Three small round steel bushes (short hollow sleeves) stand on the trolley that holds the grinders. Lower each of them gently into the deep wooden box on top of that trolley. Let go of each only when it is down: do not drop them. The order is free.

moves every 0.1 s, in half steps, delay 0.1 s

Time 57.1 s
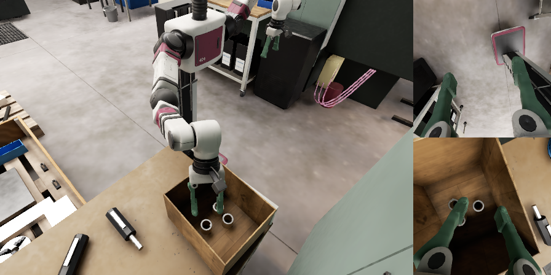C547 R506641318505589455401500489053e470608390 L584629523500600500433500426100e576554578

R489436540500500502540
R489454534
R491470526502500500500
R498486514
R500496504
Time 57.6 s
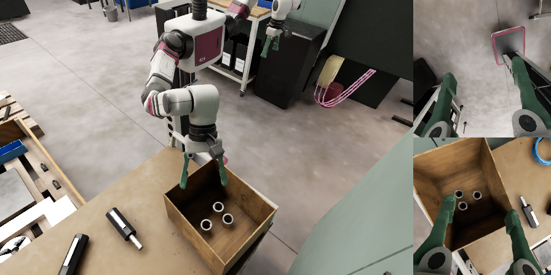C547 R503624327505589454401500489095e464605390 L584629523500600500433500426100e576554578

hold
hold
hold
hold
hold
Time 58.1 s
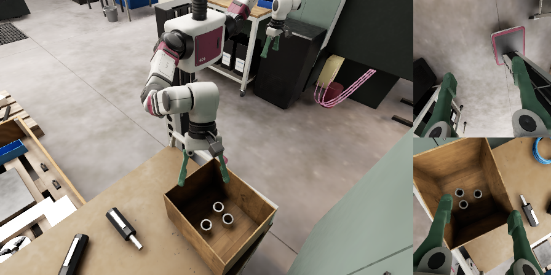C547 R503624327505589455401500489100e464605390 L584629523500600500433500426100e576554578

hold
hold
hold
hold
hold
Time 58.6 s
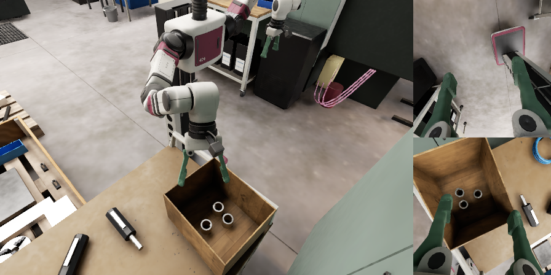C547 R503624327505589455401500489100e464605390 L584629523500600500433500426100e576554578

done
